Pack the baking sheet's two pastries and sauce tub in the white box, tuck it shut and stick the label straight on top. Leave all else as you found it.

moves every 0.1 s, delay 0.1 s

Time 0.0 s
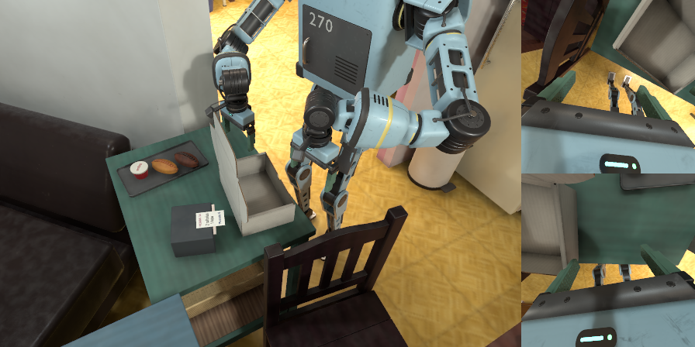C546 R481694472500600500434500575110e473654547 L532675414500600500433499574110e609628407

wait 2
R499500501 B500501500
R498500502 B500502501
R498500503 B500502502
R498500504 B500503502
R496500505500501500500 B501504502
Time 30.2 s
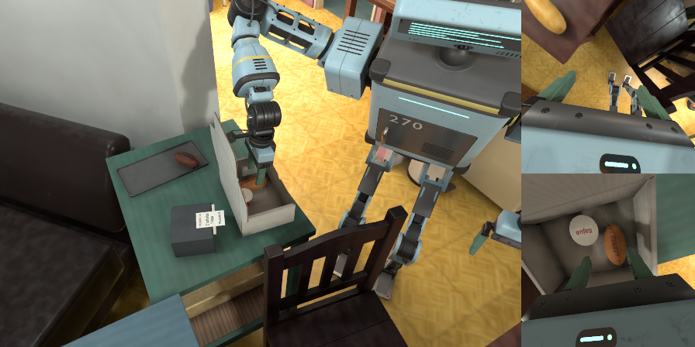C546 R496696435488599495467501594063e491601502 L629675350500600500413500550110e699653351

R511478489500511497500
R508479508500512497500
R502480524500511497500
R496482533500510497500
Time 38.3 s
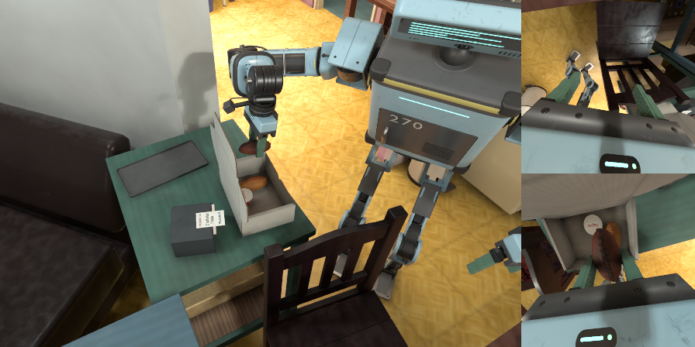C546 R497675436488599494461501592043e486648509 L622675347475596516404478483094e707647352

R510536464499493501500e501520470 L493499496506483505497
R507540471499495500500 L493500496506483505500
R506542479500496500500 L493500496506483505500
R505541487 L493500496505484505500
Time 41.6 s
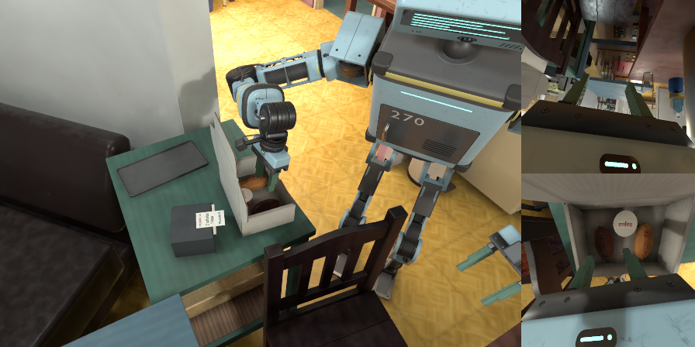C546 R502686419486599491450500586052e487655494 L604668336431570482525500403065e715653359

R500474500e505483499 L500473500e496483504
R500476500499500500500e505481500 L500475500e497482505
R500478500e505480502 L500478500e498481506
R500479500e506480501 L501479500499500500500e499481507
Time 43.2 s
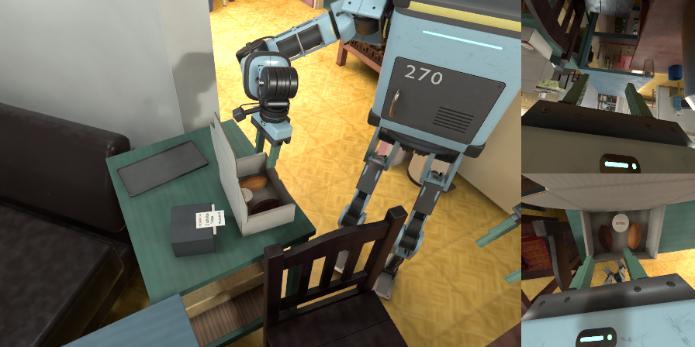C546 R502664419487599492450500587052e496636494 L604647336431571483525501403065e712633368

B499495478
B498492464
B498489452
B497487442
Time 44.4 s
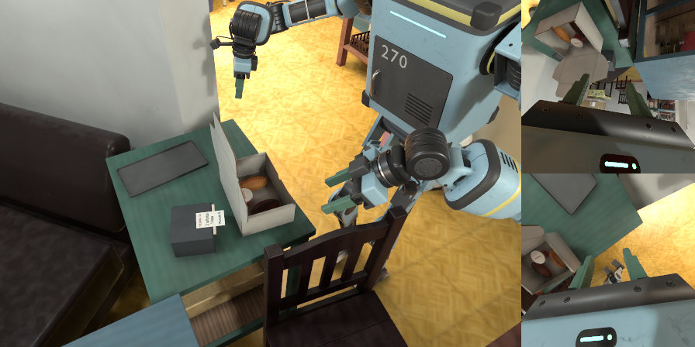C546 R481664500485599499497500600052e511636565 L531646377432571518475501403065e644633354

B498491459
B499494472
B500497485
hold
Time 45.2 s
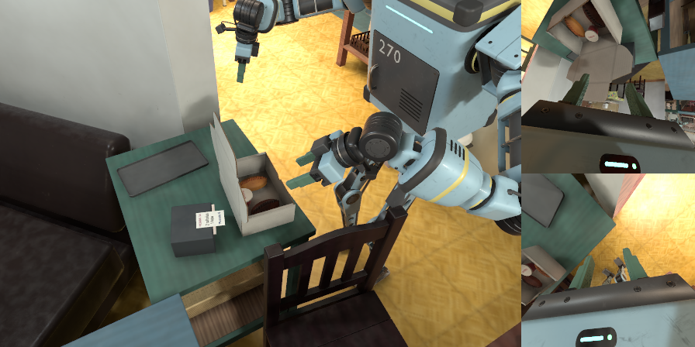C546 R483663519485599501509500600052e521636584 L518646391434571525465501406065e624633356

hold
hold
R499500497500498501513 L496503498
R498501493499496502500e498495500 L491508497500501500500
R496502488498493503500e497492501 L483516495
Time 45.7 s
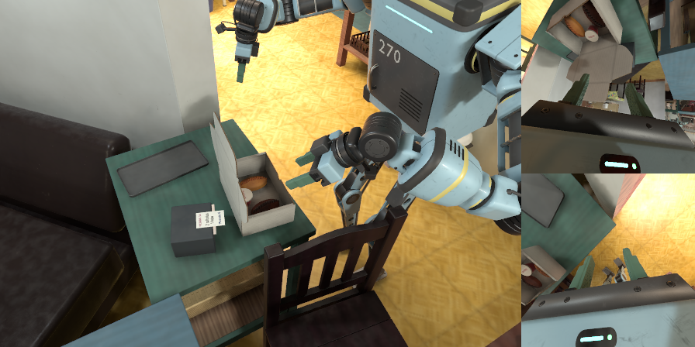C546 R483663518484599501508500600056e521636583 L518647391434571525465500406065e624633356

R494501483497490505500e497496498 L475522492500502500500
R492503478496487507500 L469528491499503500500
R491503474495485508500 L466531491499503500500
R491503473495484508500 L469531492500503500500
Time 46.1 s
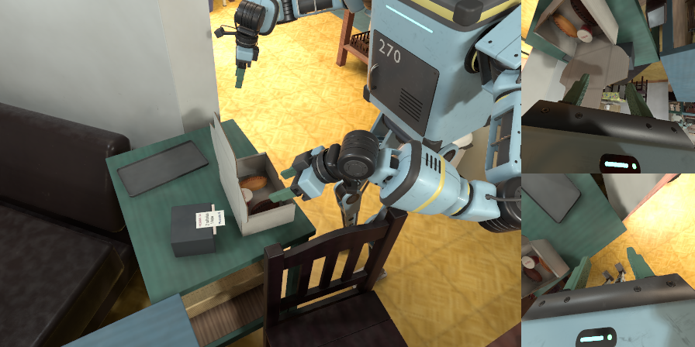C546 R480664511477597494493504600065e520634582 L507656388435571528462500408065e617637359

R492502473495485507500 L474527492500502500500
R492502473495485507500 L482520494499501501500
R492502473496485508500 L490512497499501501500
R493503474496484508500 L496506499
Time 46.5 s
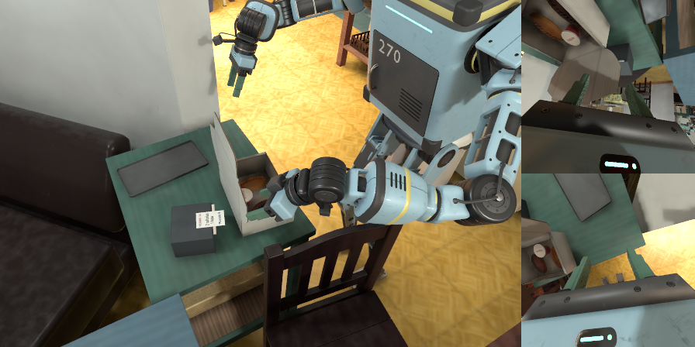C546 R476666499470593481469509595065e519637578 L496667385436571530458500409065e608640365

R493503474495484508500e501509492
R493502474495485508500
R493502473495485508500
R492502473495485508500
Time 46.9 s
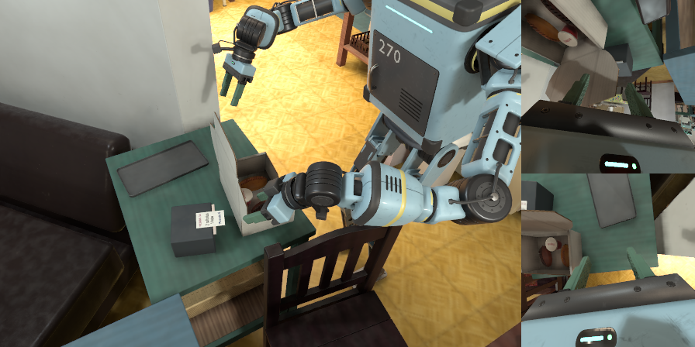C546 R473667488465588468447510584065e519640575 L495669385436570530458500409065e607641366

R493503473495484508500
R493502474496484508500
R494502473496485507500
R494502473495485507500
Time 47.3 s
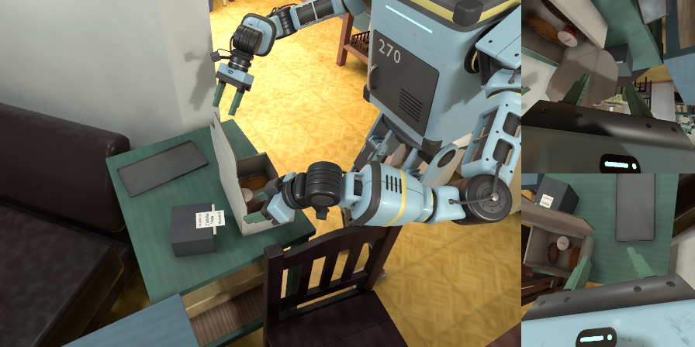C546 R470668476464581453427507568065e518642570 L495669384436571530458500409065e607641366

R494502474495485507500
R494502477496486507500
R496501480496488506500
R497501486497492504500
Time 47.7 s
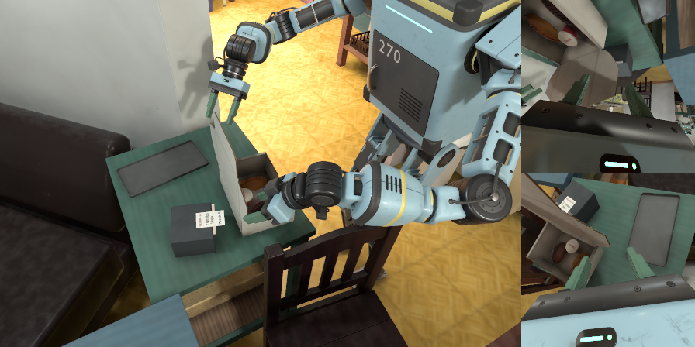C546 R467669465468574441413503550065e517644565 L495669384436571530458500409065e607641366

R499501491498495503500
hold
hold
hold
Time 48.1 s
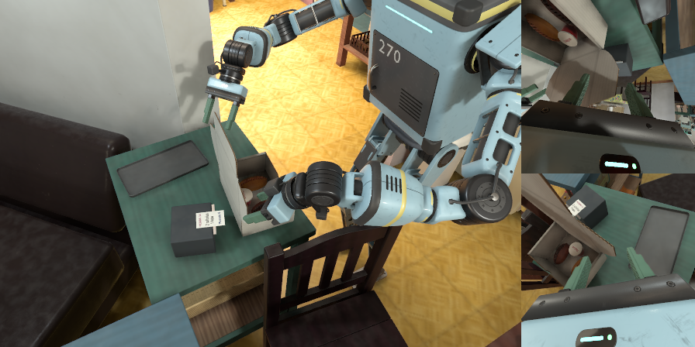C546 R466669460470570436409500542065e517644563 L495669384436570530458500409065e607641366

R499502498 L498502500
R498505496 L496504501
R498509492 L492508504
R497513489500500500494 L488512505500500500494
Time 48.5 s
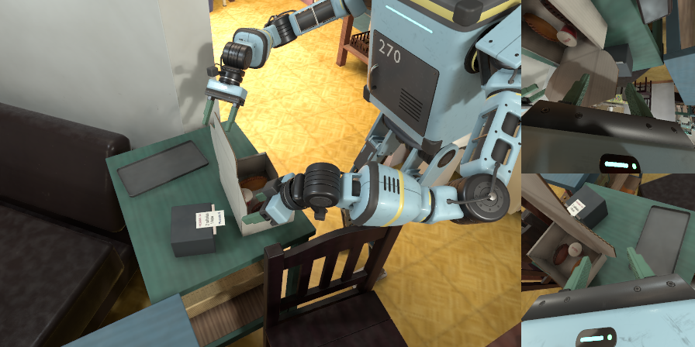C546 R466671459470570436409500542065e517645562 L494670385436570530458500409065e606641366

R497514487 L486513506
R497513487500502500476 L487512507500499500479
R499509489500503500500 L491508507500497500500
R502505492500505500463 L496505506500495500483
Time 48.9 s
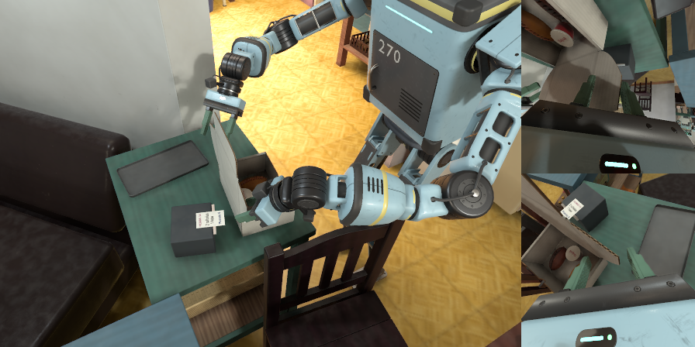C546 R464677454469570436410500544063e518647556 L488675388435571529459500409041e601643370

R505502495500508500500 L501501506500492500500
R510501495500510500472 L504501510500490500490
R516501491500511500500 L505501515500488500486
R515503492501514499493 L507503514500486499489
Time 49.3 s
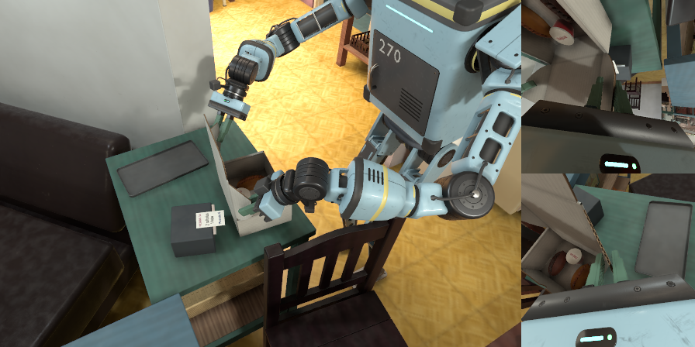C546 R467677452461570441417500555015e519649555 L489676390432570520471500404014e602644370

R513501494500516500500 L507501513500485500500
R511500497500517500497 L506501510499483500497
R510500497500517500500 L505501510499482500500
R508499500501517500521e504505485 L506500505498483499521
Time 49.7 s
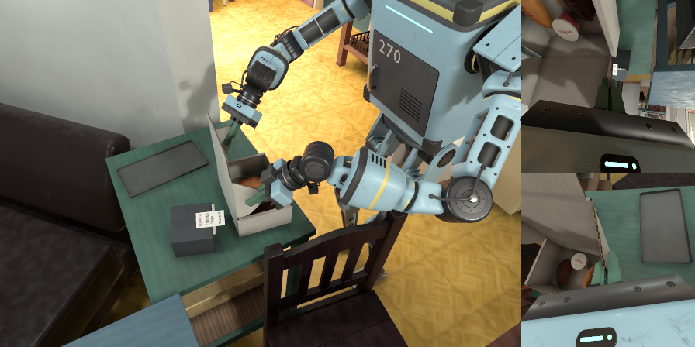C546 R472677450448570451432501573002e522655549 L492676396429570504495501400002e604648372

R508496507502513501500 L511497499498487499500
R509494514502508501535 L517495494497492499540
R510493523503504501500 L522493488497496499528
R509492529503501501517 L525492483497500499522
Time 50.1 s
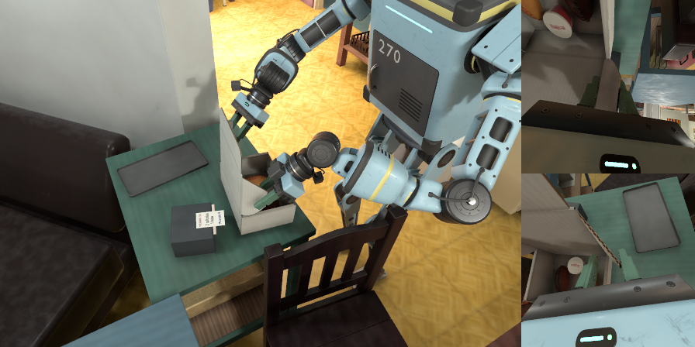C546 R476676454440571462445499584045e524657547 L497675395430571491512499401039e606651373

R503493533503498502500 L524492477496502499500
R496496534504497502506 L519495473495503499507
R488497529505496502500 L510497471495504499500
R482498522505496503500 L501498471495505499500
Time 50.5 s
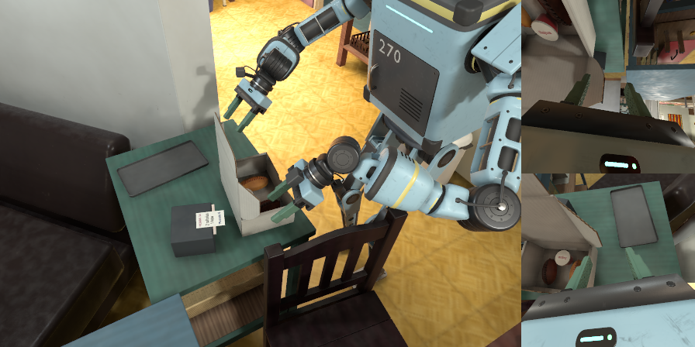C546 R476673468439571464443493582061e524655559 L507672384430571488509492401061e616648366

R476499512504496503500 L489499475496504499500
R473500503504496502504 L481500481496504499504
R473500496503496501500 L477500486496503499500
R477500493502497501500 L478500490497503500500
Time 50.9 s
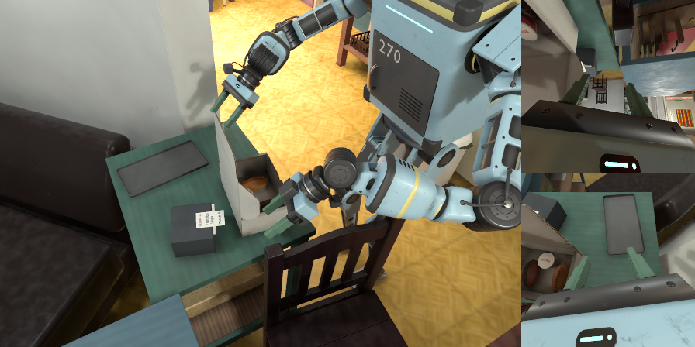C546 R466672472439571465439486578065e522651564 L501671374430571488503486401065e615645364

R484500494502498501500 L484500493498502500500
R491500496 L491500496
R496500498 L496500499
R499500500500500501500
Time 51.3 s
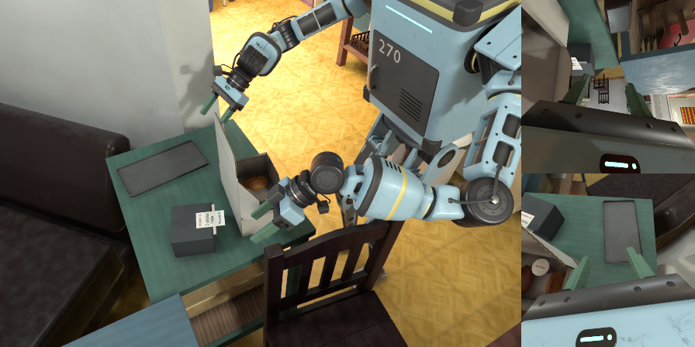C546 R460672470439571465437483576065e520649560 L495671372430571488500483401065e609643366

hold
hold
Le500496497
Le500489494
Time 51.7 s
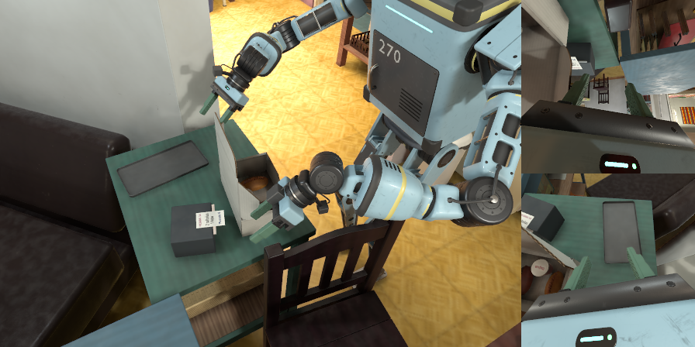C546 R460672470438570465437483576065e520649560 L495671372430571488500483401065e609643366

Le500484491
Le499481490
Re498497501 L500501500e499481491
L499498500500501500500e499480492
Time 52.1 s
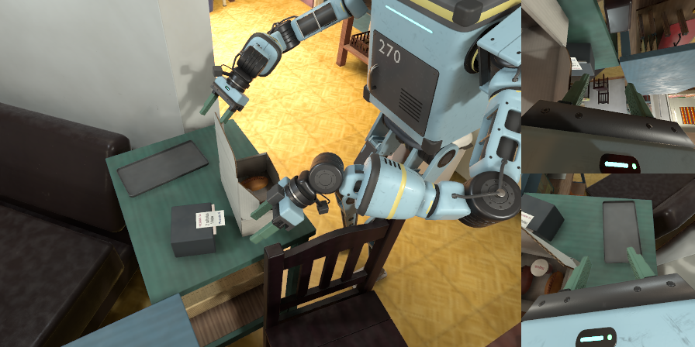C546 R460673470439571465437483576065e520650560 L495672372430571488500483401065e609637363

L500499499e499480493
Le498481493
Le498483495
hold
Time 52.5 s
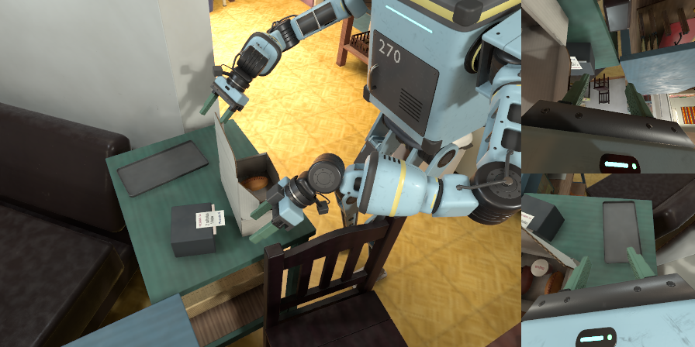C546 R460673470439571465437483576065e519649560 L495671371430571488500483401065e608629360

hold
hold
hold
hold
R501500498 L500499502499500500500
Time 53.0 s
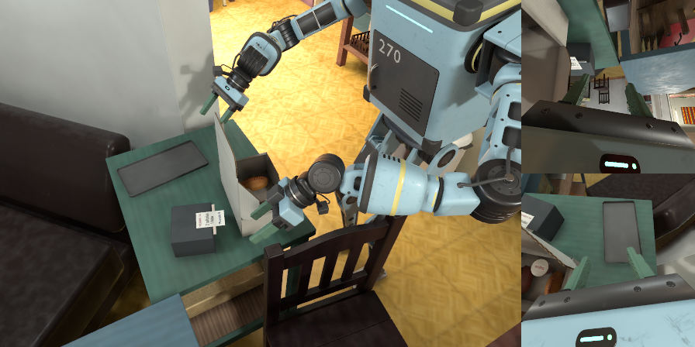C546 R460673470438570465437483576065e520649560 L495671371430571488500483401065e608627359

R503500496501499500500 L500500505499501500500
R506500493 L500500508498502500500
R509499490502498501500 L500500511497503500500
R511498488503496503500 L500499516497506500500
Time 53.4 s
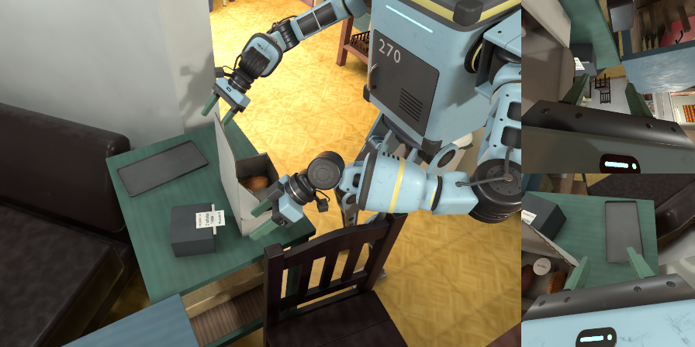C546 R461673468439571465436482575065e519649559 L495671374430570488498481402065e607627359

R512497486503493503500 L500498519496509500500
R513497485504489504500 L499497519494512501500
R512497485504486505500 L498496518493515501500e499493498
R509496487504485505500 L498496515493516501500
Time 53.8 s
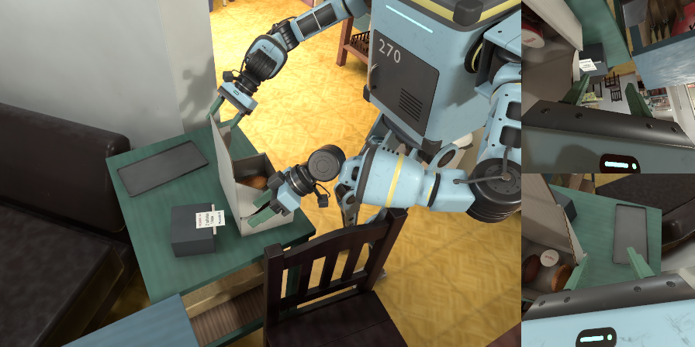C546 R467671462440570461428474564065e519649556 L495670382428569493483473405065e607627359

R507496488504484505500 L498495514494517501500
R506495488503483505500 L498496513495518501500
R505496489503482504500 L497497511495518502500
R503497490502482504500 L496497509496518503500
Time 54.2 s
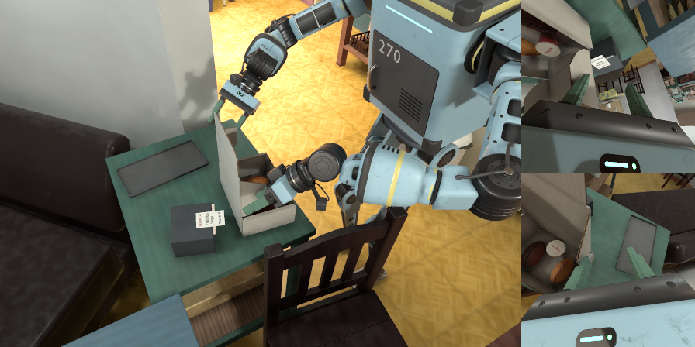C546 R470670457445568451417465543065e517646557 L494668388427568506460464416065e606623359

R502497491501483504500 L496497510496518502500
R503498491501483504500 L496498510496518502500
R503497491501482505497 L496498510496518503500
R503498492501482505500 L496499509497518503500
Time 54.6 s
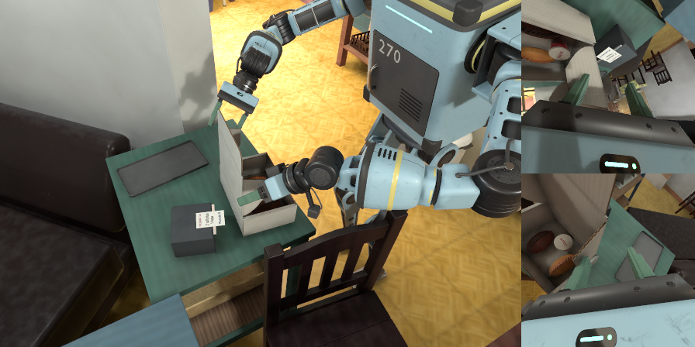C546 R471669453456566439411458519065e516643559 L492667392428566522441457432065e605620358

R503498492500482504500 L497499509497518503497
R504499492500482504500 L497499510497519503500
R504500493500483504497 L498500511497519503500
R505500493500483504500 L499501511497518504500
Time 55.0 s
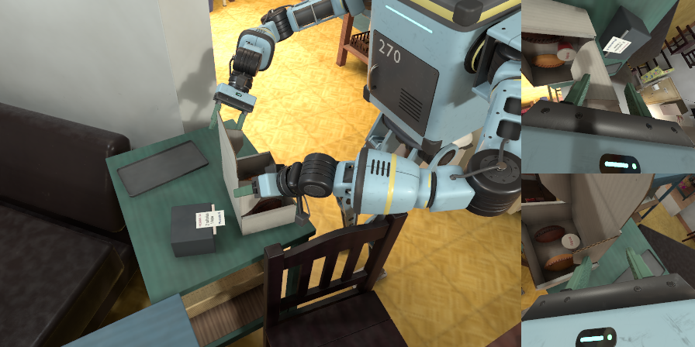C546 R472668450469564430413452494059e514639561 L491667396433564538426451453062e603621360

R506501493500482504496 L501502510497518504491
R508503494500482505500 L504505512497518504500
R511504495499483505496e499497500 L506507515497518505493
R516507494498483505500e500501500 L508509520498516505500
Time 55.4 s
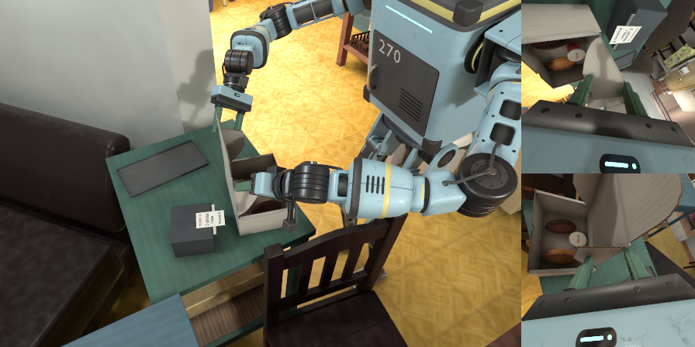C546 R474668448484562424420446473051e513636561 L492668399441562552420445475047e601626362

R517510497498485504496 L509511517499513504493
R516513500499490503500 L512515515499509502500
R515515502500494502500 L511517513498505501500
R515518503500495503500 L510517511497505503500
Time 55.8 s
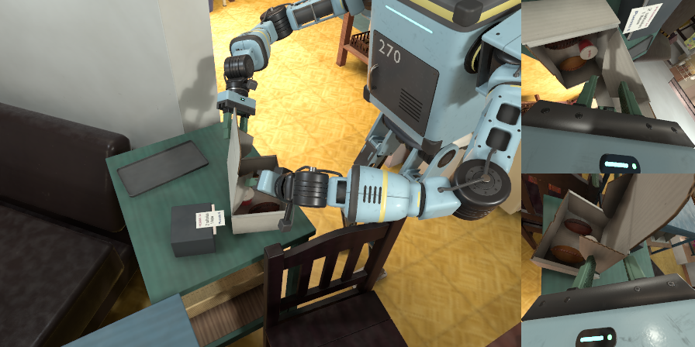C546 R481672447495560420430441460047e513638561 L496673406447560560421440489039e601631364

R514520504500495504500 L509518511497506505492
R513521504500494505500 L508516509497506506500
R512520503500493507500 L505512508499505508492
R510518502501493507500 L502507506503501509500
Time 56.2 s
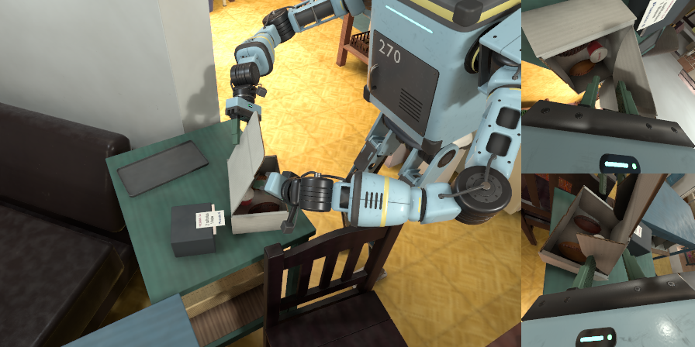C546 R486679448497558419438435456047e516641564 L500679410447558562425433498024e604636364

R507515501501494505500 L500503504507496508483
R505511501501496503500 L499498501509493507500
R502508500 L498496500510492505500
R501506500 L497495499508494504500
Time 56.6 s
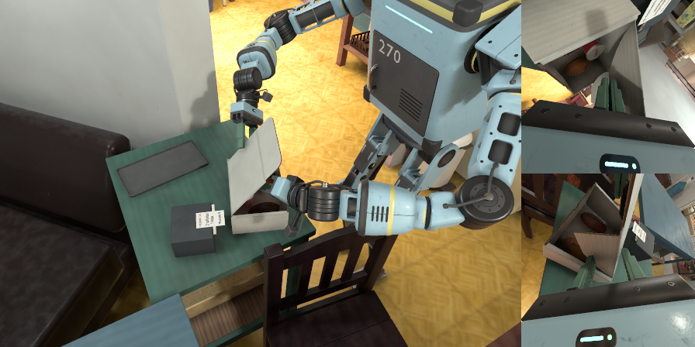C546 R489682449499557418446430452047e517643565 L500681412437545564434426486002e610643365

L497495498505497503500
L497497498
L497498499
L498499499500499500500
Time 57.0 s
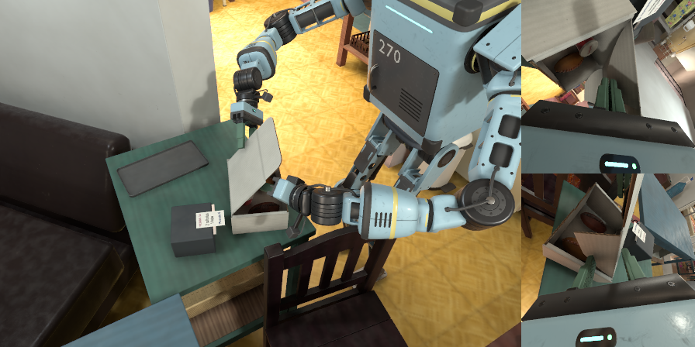C546 R489682449499557418447430452047e517643565 L499679412433539564437425479002e612646366

hold
hold
hold
L501499496
L503497492500501499500
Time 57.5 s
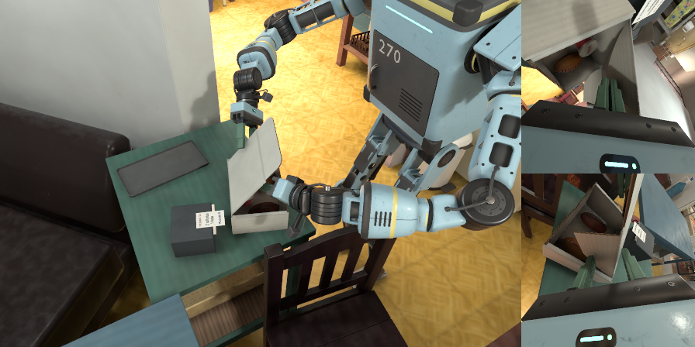C546 R489683449499557418447430452047e517643565 L499679411433539563437426478002e612645366

L506494486501502498500
L508492481501503498500
L510491477501504497500
L510489475501505496513
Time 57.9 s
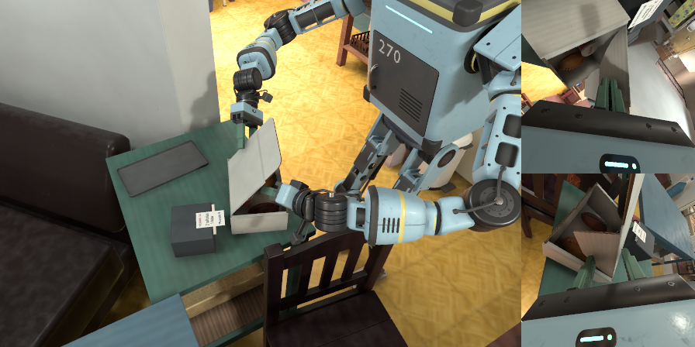C546 R489683448499557418446430452047e517643565 L502676405436540566434427480002e613644364

R501504501 L508490479501506495500
L504491484501506495528
L500493491501506495500
L496493497502506495530
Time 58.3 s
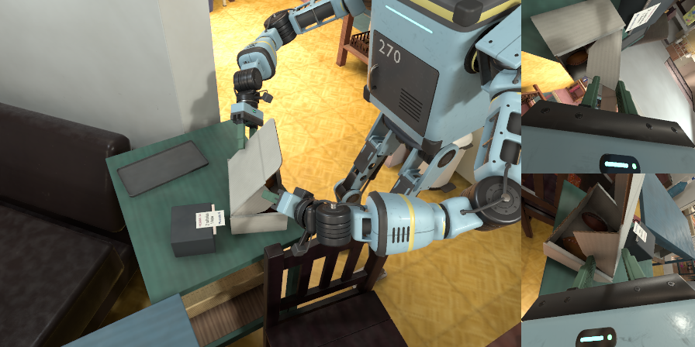C546 R489683448499558418446431452047e517643564 L505672396445543571428432485036e612640362

L495495500501506495500
L496495500501506496500
L497496500501504497500
L498498500500502498500
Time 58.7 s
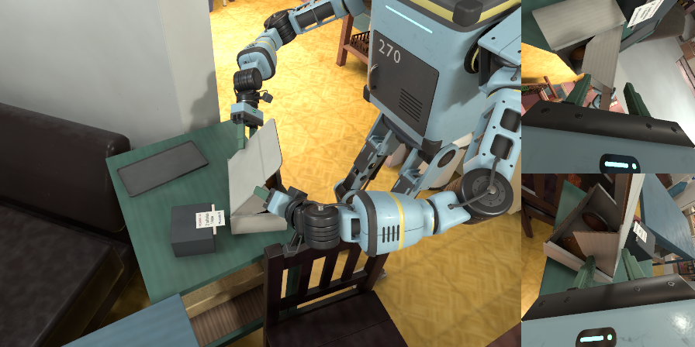C546 R489683448499558418446431452047e517643564 L503669396454545577423437491060e605637364

L499499500500501499500
hold
hold
L498502501
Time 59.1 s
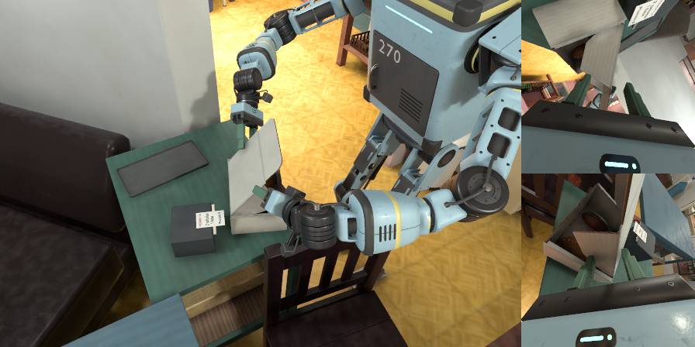C546 R489683448499558418446431452047e517643564 L503669396456545578422439492060e603636365

L497506502500500501496
L494511505500501502500
L491514507500501502491
L490515510499501502500
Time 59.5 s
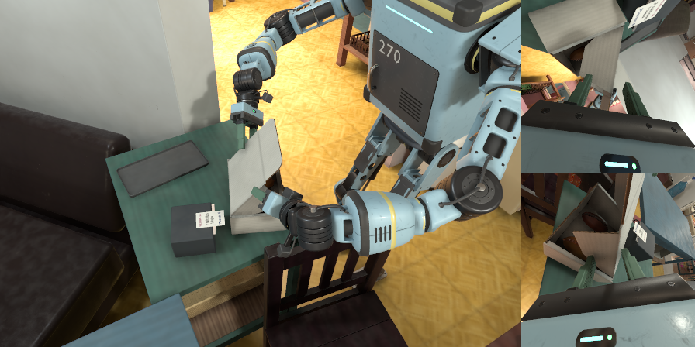C546 R489683448499558418446431452047e517643564 L501672397456544578423437492049e601637367

L491515512499501501492
L493511513
L495507514500500501491
L495504515e497500503
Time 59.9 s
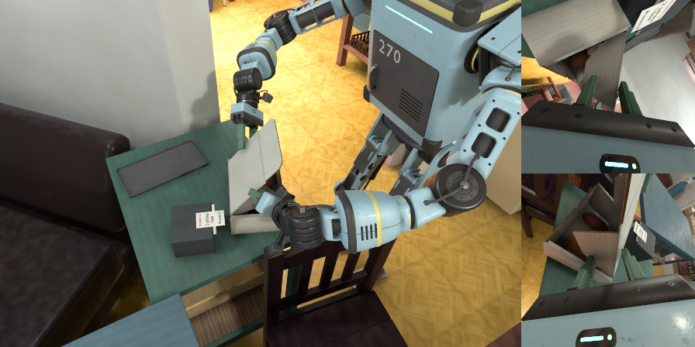C546 R489683449499558419446431452047e517643564 L497677402456544578424436493033e597640371

L496503516500500500491
L495500515
L496501514500501499490
L495499511500501500485
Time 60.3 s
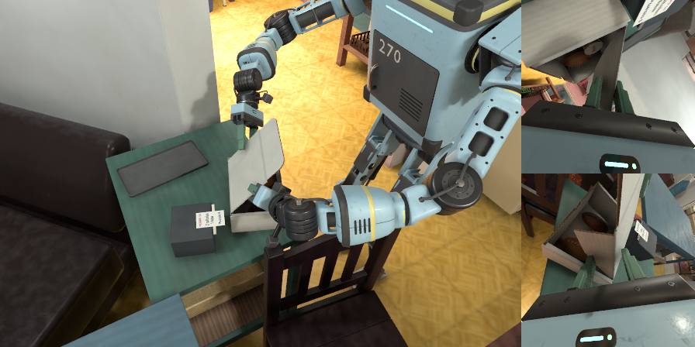C546 R489684449499559419446431451047e517643564 L495677408455544578424435493015e596640372

L496499509
L496499507500500499497
L496498504
L496498503
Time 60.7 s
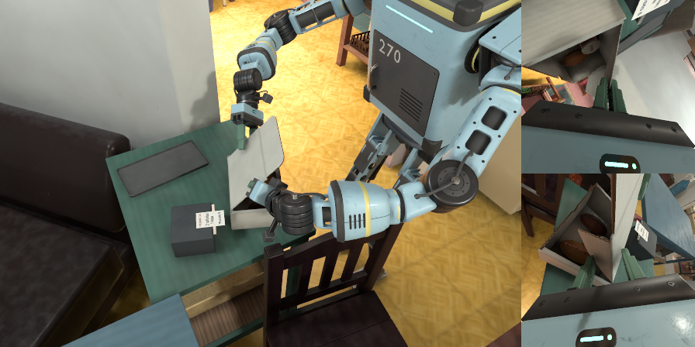C546 R489684449499559419446431451047e517643564 L494676410456545578424436494005e594640373

L497499503500500500508
R501501499500500500497 L498499502
R501501499500500500509 L499499502501499501500
hold
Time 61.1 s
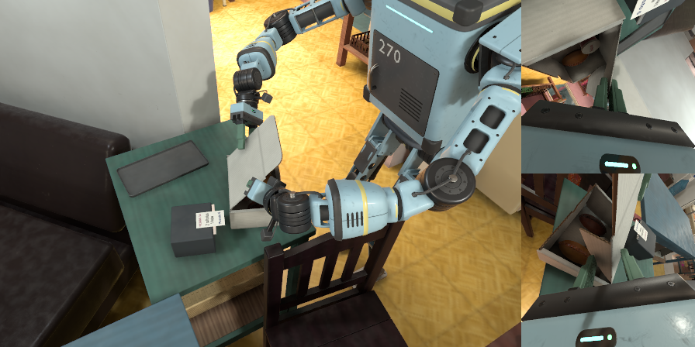C546 R488683449498558419446431452044e517643565 L493676410457545578423436495005e593639374

hold
hold
hold
L499499502501499500504
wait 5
L499499502500499501500
R500502500 L499500503500498502500
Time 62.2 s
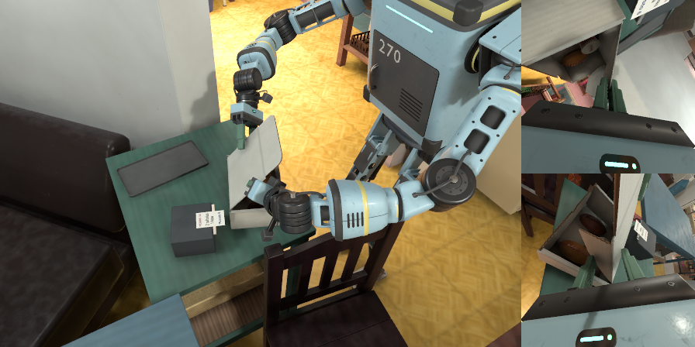C546 R489684449498559419446431451046e517643565 L493676410456545578423436494005e593639374

R497502501 L499501505500496503500
R495503502 L499501506500495503500
R494503503 L500501506500494504500
R493503504 L500502507500493504500
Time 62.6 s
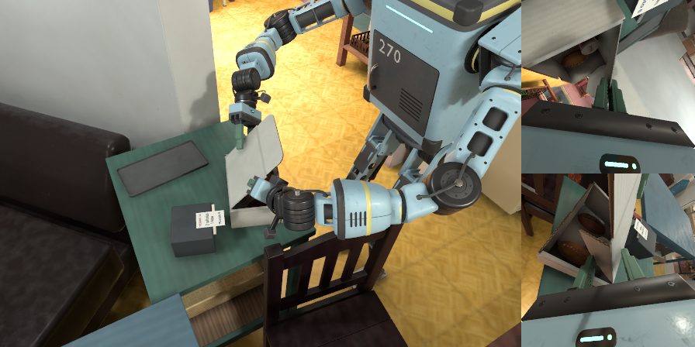C546 R487684450499559419446431451046e517643565 L494676412452544576425434491005e596640373

R492503504 L500502507500492504500
R492502504 L501502507499492505500
R492502504 L500502508499493505500
R492502504500500500500 L500502508500493504500
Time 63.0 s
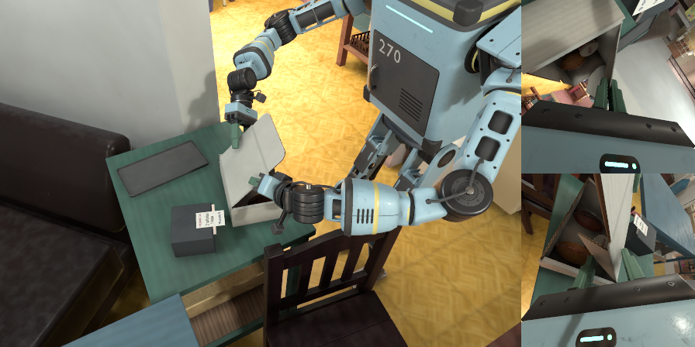C546 R484685452499559419446431451046e517644565 L494677415442542570431430484005e602643370

R493502504 L500502507500493504500
R494503503 L501502506500494504500
R496502502 L501501505500496503500
R497501501 L500500504
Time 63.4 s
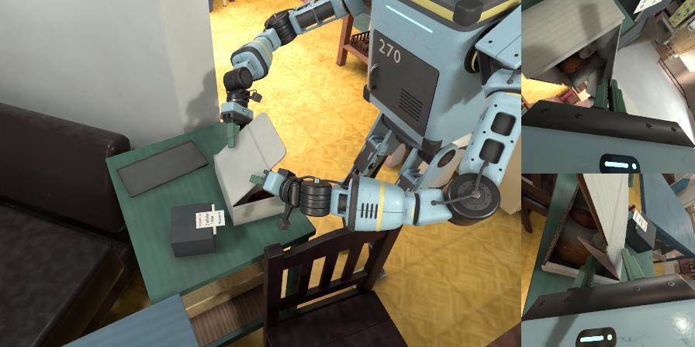C546 R481686453499559419446431451046e518644565 L495678417434540564436426480005e606644369

hold
hold
hold
R502499499500500500497
R503497499
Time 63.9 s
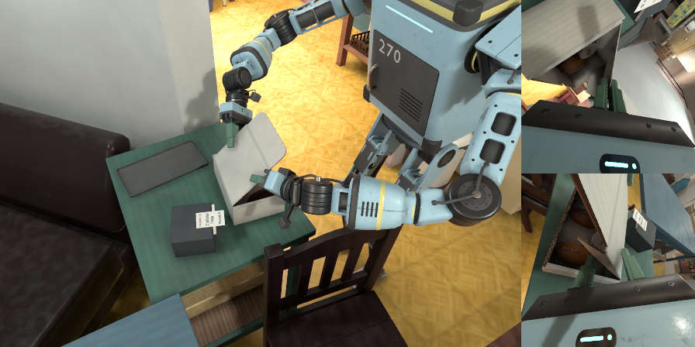C546 R480686454499559419446432451046e518644565 L495678417434540563436426479005e606644368

R505495497
R507492495500500500506
R506490496
R504489501
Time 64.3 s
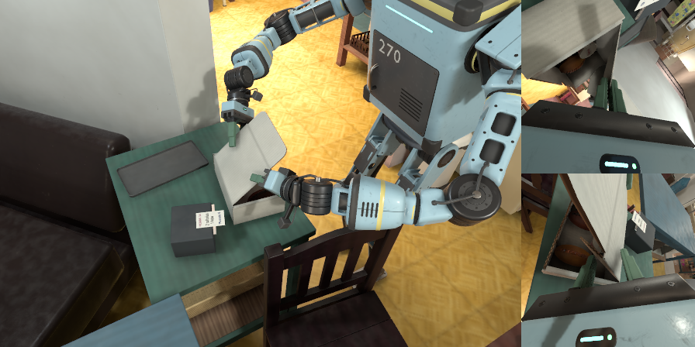C546 R482684453499559419446431451050e517643565 L495678418434539564436426479005e606644368

R502486510e498490513 L500501501500499501500
R500482519499500500530
R498476525500501499500
R496470524502502497500
